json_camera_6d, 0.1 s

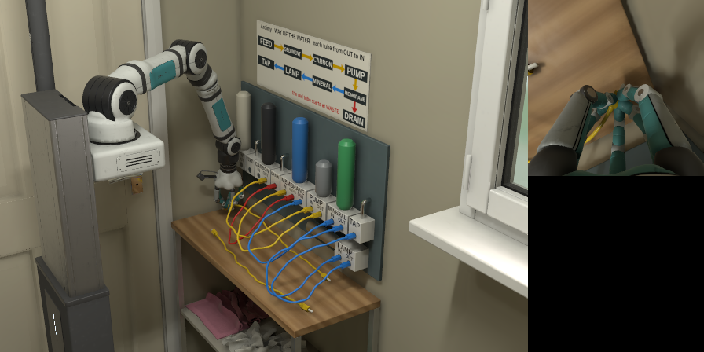R -130 104 2664, -3 86 51, 79 -29 54, 5, tips 0 -11 142, 15 -6 145, 8 6 142, -1 11 143, -18 -4 147. Base. Camera 1956, -1 -93 -38
{"arm": {"position": [-0.130, 0.104, 2.664], "rotation": [-0.613, -0.420, 0.669, 0.790, -0.295, 0.538], "gripper": 0.005, "thumb": [0.000, -0.011, 0.142], "index": [0.015, -0.006, 0.145], "middle": [0.008, 0.006, 0.142], "ring": [-0.001, 0.011, 0.143], "little": [-0.018, -0.004, 0.147]}, "base": [0.000, 0.000, 0.000]}

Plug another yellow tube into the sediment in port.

{"arm": {"position": [-0.139, 0.066, 2.641], "rotation": [-0.614, -0.418, 0.670, 0.789, -0.293, 0.540], "gripper": 0.023, "thumb": [0.000, 0.012, 0.124], "index": [-0.021, 0.007, 0.111], "middle": [-0.014, -0.019, 0.113], "ring": [0.014, -0.019, 0.111], "little": [0.024, 0.007, 0.109]}, "base": [0.000, 0.000, 0.000]}
